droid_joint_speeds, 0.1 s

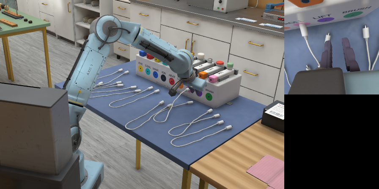R joints 16 33 -41 98 47 41 -68, 519 -404 78, 47 -28 -84, -51 -86 0, 19. Torso joints 343. Camera -834 -489 706, 88 20 -44, 24 -97 2

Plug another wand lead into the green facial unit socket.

[0.45, -0.03, 0.07, 0.02, 0.09, 0.22, -0.61, 0.73, -0.001]
